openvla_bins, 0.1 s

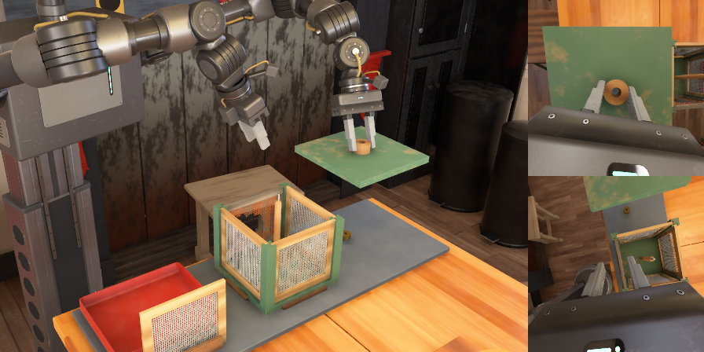R -15 -79 1243, 32 70 64, 59 38 -71, 40. L 227 -73 1347, 14 99 7, -93 15 -33, 38. Base. Camera 1714, 2 -89 -46

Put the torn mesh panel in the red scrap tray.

127 141 134 128 128 128 72 128 128 128 128 128 128 0 128 128 128
